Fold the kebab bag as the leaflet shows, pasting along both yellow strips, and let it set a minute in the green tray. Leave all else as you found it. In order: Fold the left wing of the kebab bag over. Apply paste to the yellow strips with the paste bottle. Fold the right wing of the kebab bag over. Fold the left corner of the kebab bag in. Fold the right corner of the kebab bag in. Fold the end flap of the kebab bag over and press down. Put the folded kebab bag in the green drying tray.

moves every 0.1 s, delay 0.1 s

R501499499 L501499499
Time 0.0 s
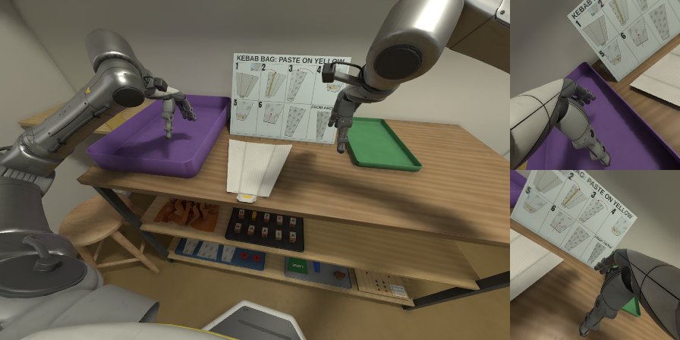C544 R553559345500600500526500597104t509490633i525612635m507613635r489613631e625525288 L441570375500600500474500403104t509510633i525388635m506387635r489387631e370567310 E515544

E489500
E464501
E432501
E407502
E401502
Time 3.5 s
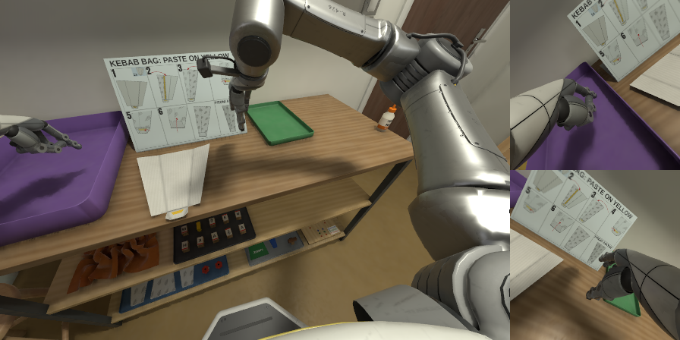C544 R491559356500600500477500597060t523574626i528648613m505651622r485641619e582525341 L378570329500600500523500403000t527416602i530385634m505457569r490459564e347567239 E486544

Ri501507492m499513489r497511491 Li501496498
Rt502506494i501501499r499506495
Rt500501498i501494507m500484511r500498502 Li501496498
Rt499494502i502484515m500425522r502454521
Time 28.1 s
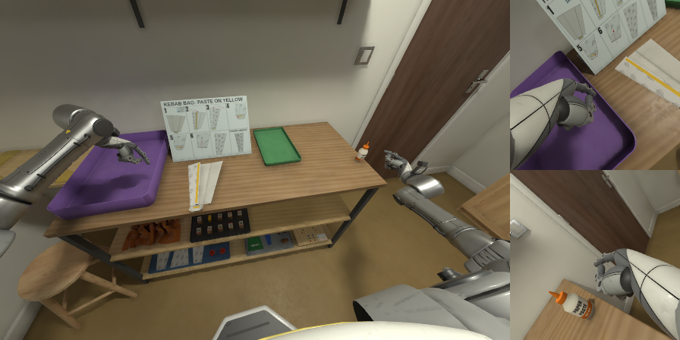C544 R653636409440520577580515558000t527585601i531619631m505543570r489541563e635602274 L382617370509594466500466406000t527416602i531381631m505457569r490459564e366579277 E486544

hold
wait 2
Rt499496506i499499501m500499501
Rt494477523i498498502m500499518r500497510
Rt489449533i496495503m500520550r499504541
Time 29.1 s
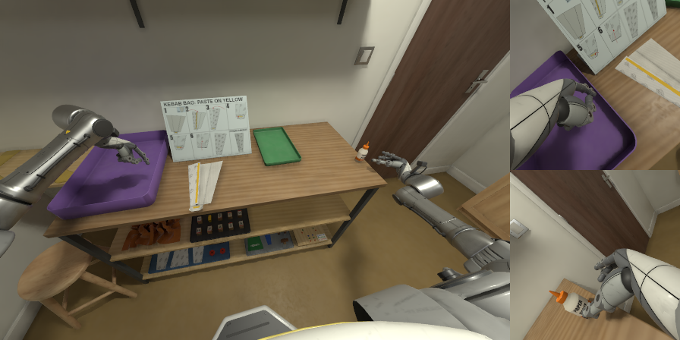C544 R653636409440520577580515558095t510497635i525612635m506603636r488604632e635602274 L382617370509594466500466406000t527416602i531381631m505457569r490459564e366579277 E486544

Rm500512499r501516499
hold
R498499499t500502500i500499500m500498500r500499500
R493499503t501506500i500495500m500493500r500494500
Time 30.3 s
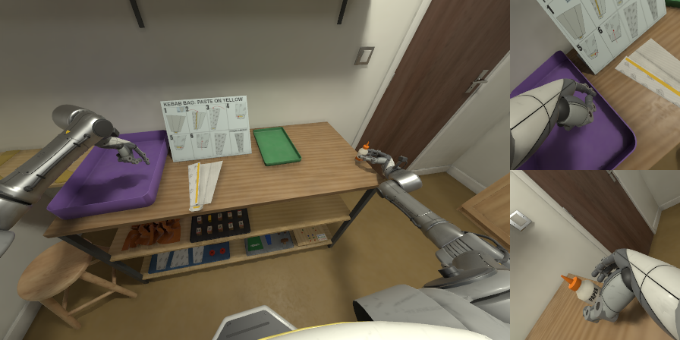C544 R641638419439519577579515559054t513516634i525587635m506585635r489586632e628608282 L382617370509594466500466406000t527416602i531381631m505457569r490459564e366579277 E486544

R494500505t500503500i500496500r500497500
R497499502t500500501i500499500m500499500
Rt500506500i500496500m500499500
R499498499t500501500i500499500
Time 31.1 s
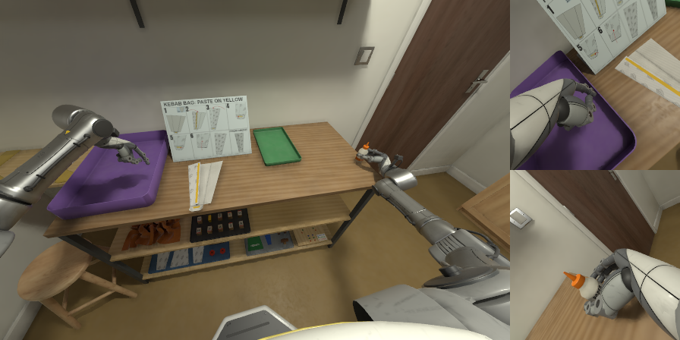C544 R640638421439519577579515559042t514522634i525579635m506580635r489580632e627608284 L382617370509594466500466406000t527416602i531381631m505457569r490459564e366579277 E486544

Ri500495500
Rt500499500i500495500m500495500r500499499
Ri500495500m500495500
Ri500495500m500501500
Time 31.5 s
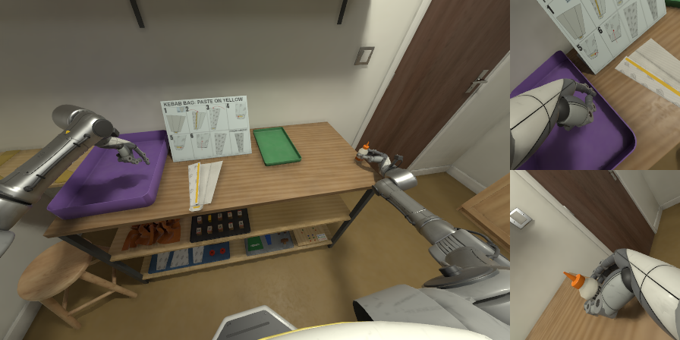C544 R640638421439519577579515559038t514520634i525573635m506575635r489578631e627608284 L382617370509594466500466406000t527416602i531381631m505457569r490459564e366579277 E486544

Ri500495500m500502500
Ri500495500
Rt500505500i500499500m500498500
Rt501510499i499498499m500496499
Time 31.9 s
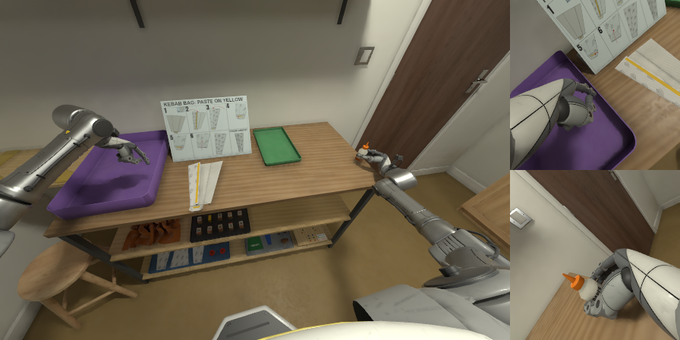C544 R640638421439519577579515559038t513520634i525570636m506577635r489578631e627608284 L382617370509594466500466406000t527416602i531381631m505457569r490459564e366579277 E486544

Rt501514498i499495498m500495499r500499500
Rt501512498
Rt501512498i499492498m500495499
Rt501512498
Rt501512498
Rt501512498
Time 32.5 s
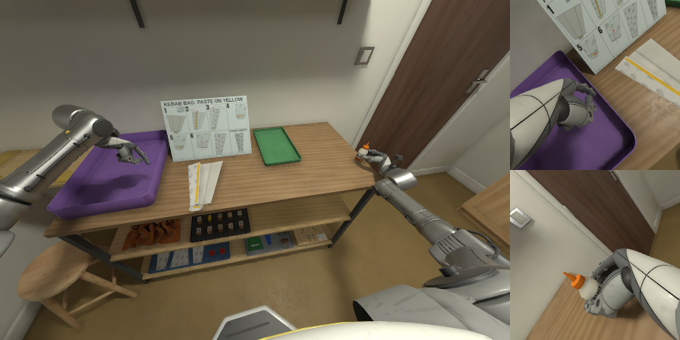C544 R640638421439519577579515559035t514522634i525571635m506575635r489578631e627608284 L382617370509594466500466406000t527416602i531381631m505457569r490459564e366579277 E486544

Rt501512498
R499497499500499499500t500512498
R487478500497493492500t500512498
R471456501493485483500t500512498
R457455500493481478500t500512498
R450471498495481477500t500512498
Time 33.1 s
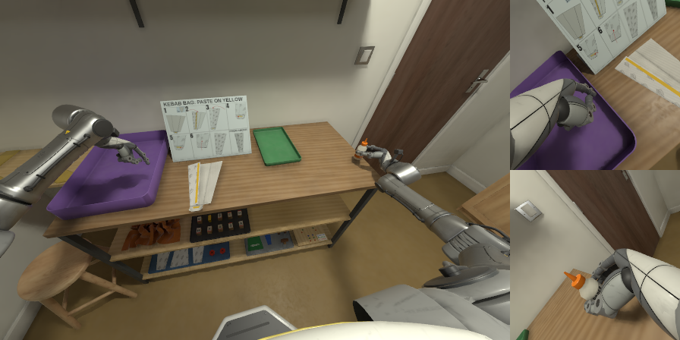C544 R629627421433536565571505570035t514522634i525571635m506575635r489578631e636593284 L382617370509594466500466406000t527416602i531381631m505457569r490459564e366579277 E486544

R444484499498481478500t500512498
R441487500499481478500t500512498r500499500
R439487499500481479500t500512498
R437487498501481479500t500512498
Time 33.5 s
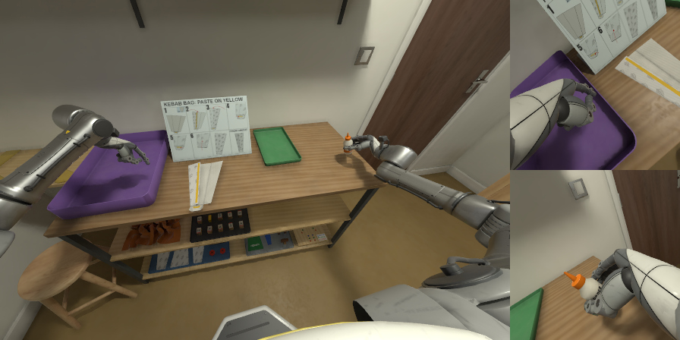C544 R610623421433556549553489584035t514522634i525571635m506575635r489578631e639581289 L382617370509594466500466406000t527416602i531381631m505457569r490459564e366579277 E486544

R435488498502481479500t500512498
R433489499503481480500t500512498
R432490499503482480500t500512498e487476531
R433491498504483481500t500512498e484477533
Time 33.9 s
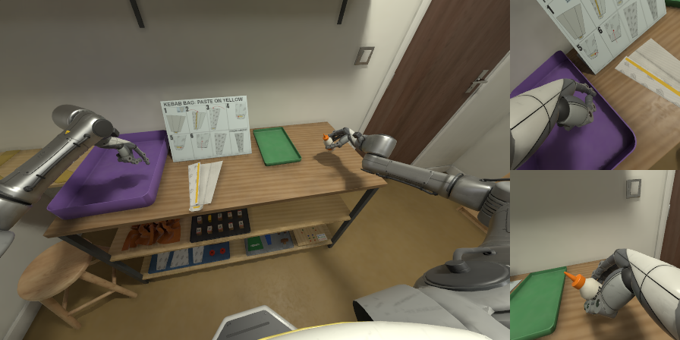C544 R580620421443575533521474594035t514522634i525571635m506575635r489578631e636572299 L382617370509594466500466406000t527416602i531381631m505457569r490459564e366579277 E486544

R433491498505484482500t500513498
R434493497505484483500t500513498
R434494497506485483500t500513498i500493498
R436495498506485483500t500512498r500499500
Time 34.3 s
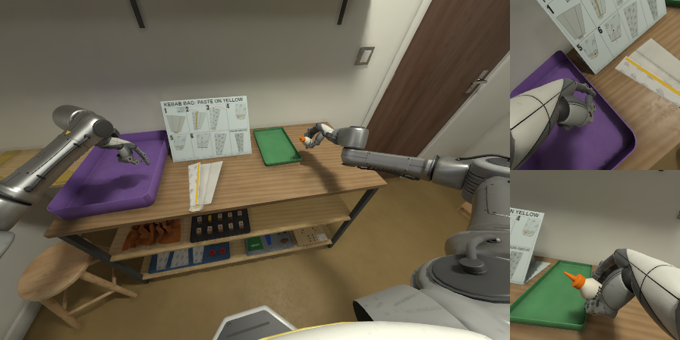C544 R554618420457586528492465593035t514522634i525571635m506575635r489578631e628567311 L382617370509594466500466406000t527416602i531381631m505457569r490459564e366579277 E486544

R437497498507486484500t500512497e470492533
R437496497508487485500t500513497
R438498496508487485500t500513498
R437498496509486485500t500513498
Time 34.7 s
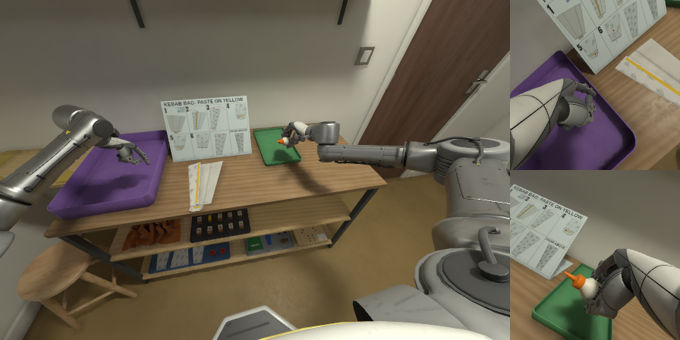C544 R532618420469590530470461587035t514522634i525570635m506575635r489578631e616564324 L382617369509594466500466406000t527416602i531381631m505457569r490459564e366579277 E486544

R437498497510486486500t500513498
R438499497510487487500t500513498e457501528
R438499496511487487500t500513498e454499527
R438499496511487487500t500513498
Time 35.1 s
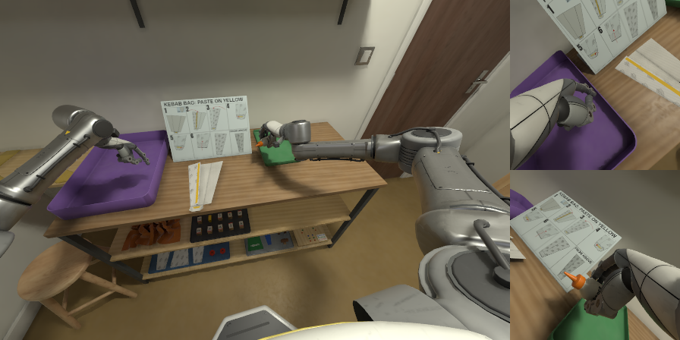C544 R507618420482591538446459573035t514522634i525570635m506575635r489578631e600564335 L382617369509594466500466406000t527416602i531381631m505457569r490459564e366579277 E486544

R440499496512486487500t500513498
R442500496512487487500t499513498
R443500496513487488500t499513498
R444500496513487488500t499513498e450502513
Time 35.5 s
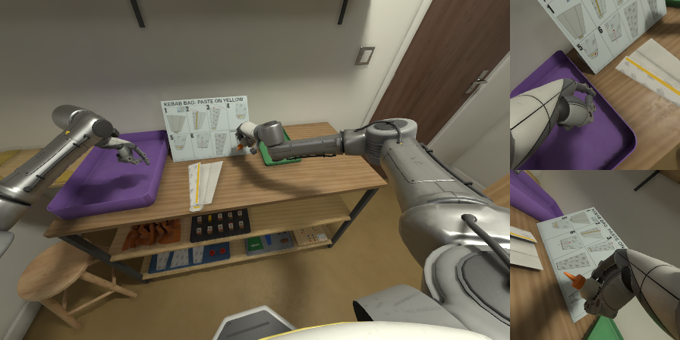C544 R483618419490586550426460554035t514522634i525570635m506575635r489578631e581565342 L382617369509594466500466406000t527416602i531381631m505457569r490459564e366579277 E486544

R447501496513488488500t499513497e450498511
R449500496514488488500t499513497
R453501496514489488500t499513497
R456501496514490488500t499513498
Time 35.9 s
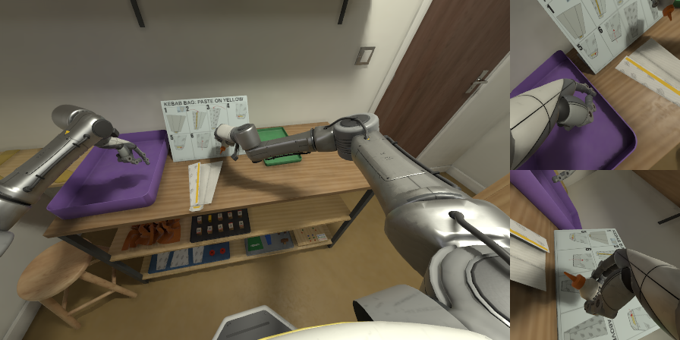C544 R461619419495576564412467532035t514522634i525570635m506575635r489578631e562564346 L382617369509594466500466406000t527416602i531381631m505457569r490459564e366579277 E486544

R458502496514491488500t499512498
R460504496516491487500t499512498r500498500
R461507496519491486500t499513498e454511494
R463510496520492486500t499513498e454515491
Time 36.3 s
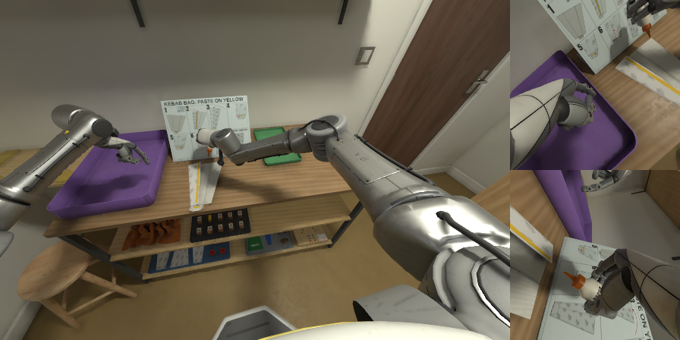C544 R441620419499558581403481512035t514522634i525570635m506575635r489577631e544566345 L382617369509594466500466406000t527416602i531381631m505457569r490459564e366579277 E486544

R466510496520492487500t499513498e457519489
R470511496519493488500t499513498e462522486
R477509497516494491500t499513498e468520487
R483507497512496493500t499513498
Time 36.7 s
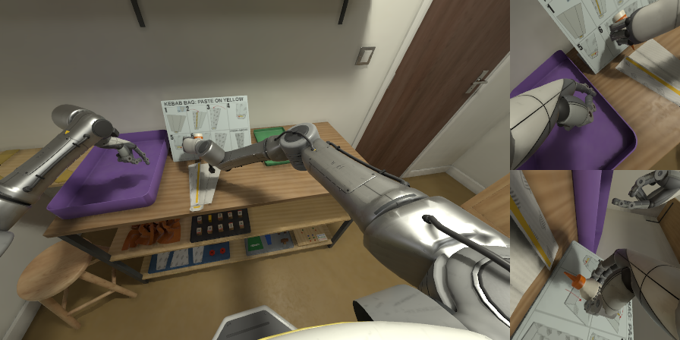C544 R429624418499537593400496500035t514522634i525570635m506575635r489577631e529573340 L382617369509594466500466406000t527416602i531381631m505457569r490459564e367579277 E486544

R492504498507498496500t499513498
R497501498503499499500t499513498
Rt499513497
Rt499513497
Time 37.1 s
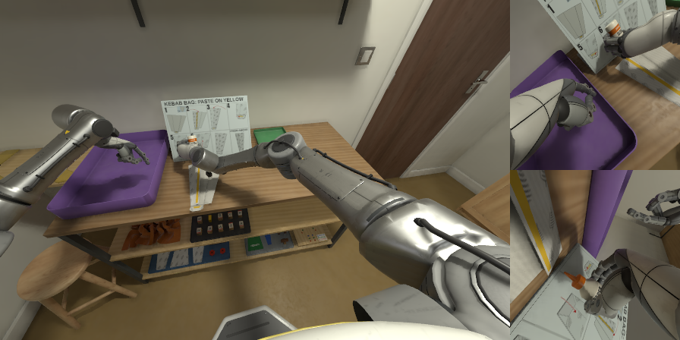C544 R425625418498529596400501497035t514522634i525570635m506575635r489577631e526575339 L383617369509594466500466406000t527416602i531381631m505457569r490459564e367579277 E486544

R502498498500500500500t499513497
Rt499513498
R502500499t499513498
R502504500t499513498
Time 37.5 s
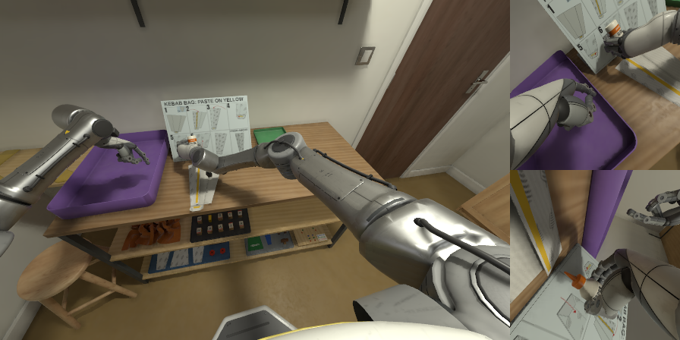C544 R425625418498529596400501497035t514522634i525570635m506575635r489577631e526575339 L383617369509594466500466406000t527416602i531381631m505457569r490459564e367579277 E486544

R502509500t499513498
R503513501t499513498r500498499
R503514501t499513498
R504512500t499513498
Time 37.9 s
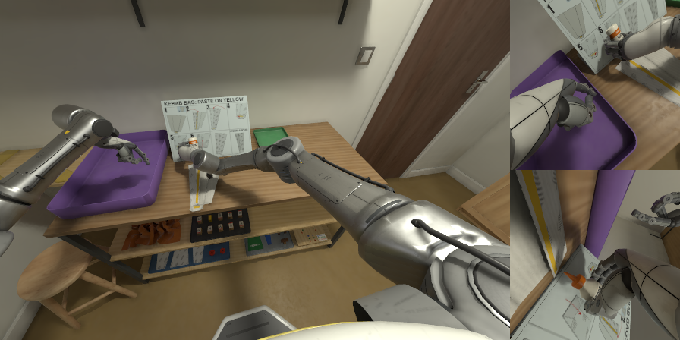C544 R426631419498529596400501498035t514522634i525570635m506575635r489577631e525580337 L382617369509594466500466406000t527416602i531381631m505457569r490459564e367579277 E486544

R503507496t499513498r500499500
R504502489t499513497
R505499482t499513497
R506498477t499513498
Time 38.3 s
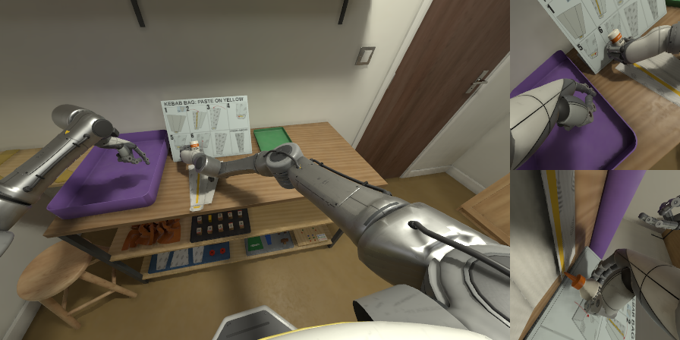C544 R427633417498529596400501497035t514522634i525570635m506575635r489577631e527581337 L383617369509594466500466406000t527416602i531381631m505457569r490459564e367579277 E486544

R506499476t499513498e509495504
R506499475t499513498
R506499475t499513498
R506499474t499513498
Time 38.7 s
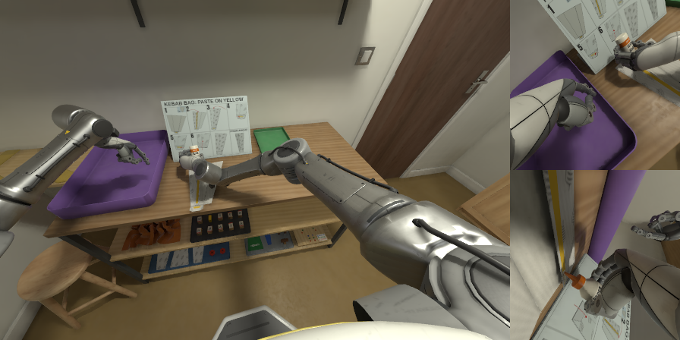C544 R429633407498529596400501497035t514522634i525570635m506575635r489577631e532579339 L382617369509594466500466406000t527416602i531381631m505457569r490459564e367579277 E486544

R506499473t499513498
R506499472t499513498e505499502
R506499472t499513497
R506499473t499513497
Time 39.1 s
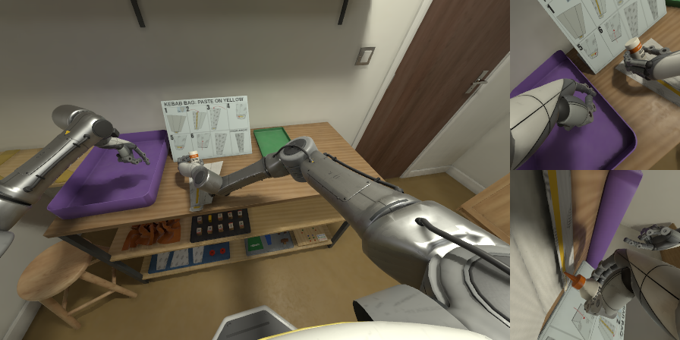C544 R431633395498529596400501497035t514522634i525570635m506575635r489577631e536578341 L382617369509594466500466406000t527416602i531381631m505457569r490459564e367579277 E486544

R506500472t499513497
R506500471t499513498e503502500
R506499471t499513498e502501500
R506499472t499513498e501503499
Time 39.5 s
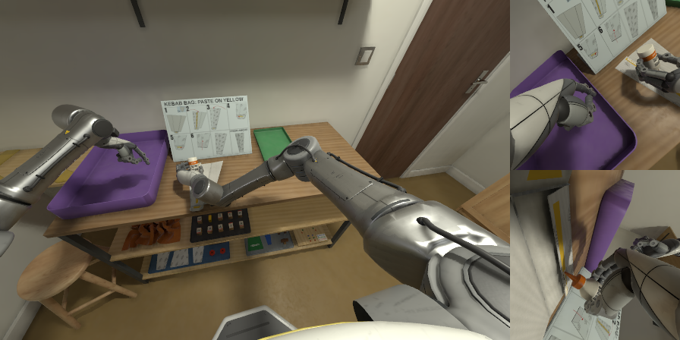C544 R433633383497529596400501497035t514522634i525570635m506575635r489577631e538579341 L382617369509594466500466406000t527416602i531381631m505457569r490459564e367579277 E486544

R506499472t499513498e501504499
R506499472t499513498e501504499
R506499472t499513498e499506498
R506499473t499513498e500506498
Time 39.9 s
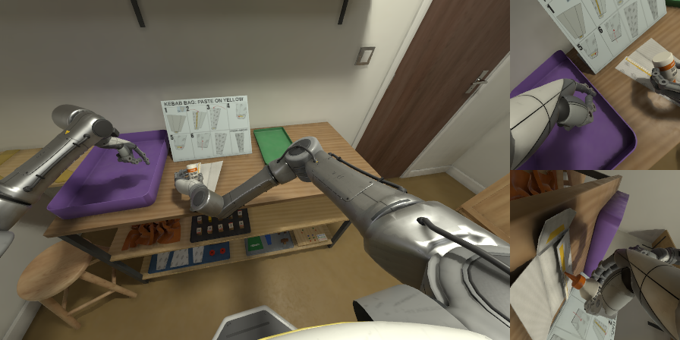C544 R435633373498529596400501497035t514522634i525570635m506575635r489577631e539580341 L382617369509594466500466406000t527416602i531381631m505457569r490459564e367579277 E486544

R506500473t499513498e499505498
R506500474t499513498
R505497477t499513497
R503492485t499513497
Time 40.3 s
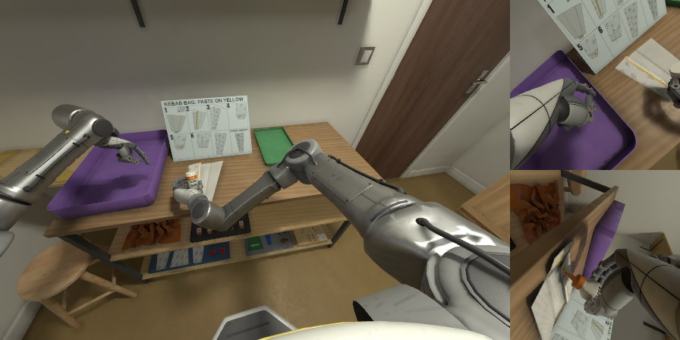C544 R437634363498529596400501497035t514522634i525570635m506575635r489577631e539583340 L382617370509594466500466406000t527416602i531381631m505457569r490459564e367579277 E486544

R503490492t499513498
R506494494t499513498
R510498493t499513498
R511501492t499513498
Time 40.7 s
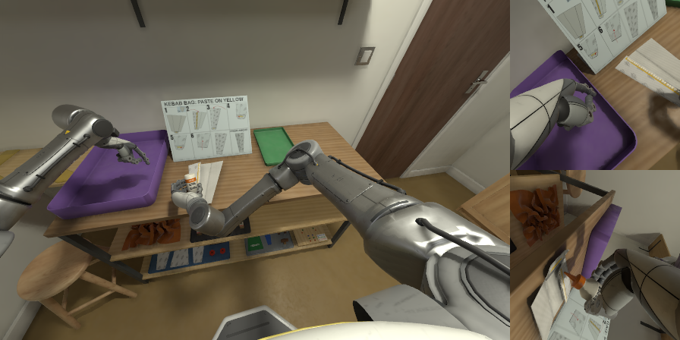C544 R439631359498529596400501497035t514522634i525570635m506575635r489577631e541582340 L382617370509594466500466406000t527416602i531381631m505457569r490459564e367579277 E486544

R509502493t499513498
R506504496t499513498
R503505499t499513497
R502505500t499513497
